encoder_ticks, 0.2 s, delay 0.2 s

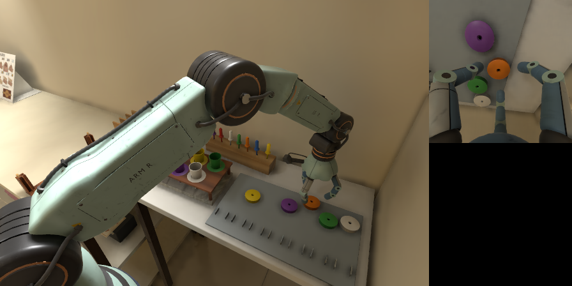R joints 20 52 67 3 54 -12, 579 -214 56, 0 0 -100, 99 -15 0, 66, tips 0 -41 146, 36 21 147, -36 21 147. Torso joints 275. Base. Camera 11 -340 644, 59 55 -60, 65 -76 -5
2271,2634,2814,2083,2659,1908,66,0,-41,146,36,21,147,-36,21,147,275,0,0,2048

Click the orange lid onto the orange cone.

2268,2668,2814,2084,2627,1908,49,0,-32,146,28,16,147,-27,15,147,275,0,0,2048
